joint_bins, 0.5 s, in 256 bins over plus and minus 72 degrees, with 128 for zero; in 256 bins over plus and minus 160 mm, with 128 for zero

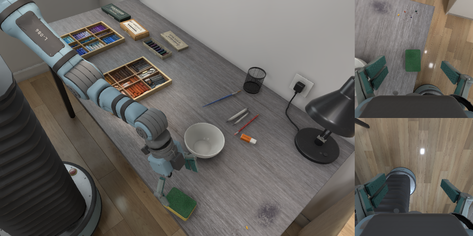R joints 34 0 81 0 -115 0, 454 -212 900, 0 0 -100, 0 -100 0, 120. L joints 42 18 54 11 -72 5, 576 376 888, 41 11 -91, 25 -97 0, 120. Torso joints 415. Camera 794 138 1567, -47 44 -76, 64 76 5

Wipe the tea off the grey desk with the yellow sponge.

127 128 128 128 129 128 255 128 128 128 128 129 128 255 92
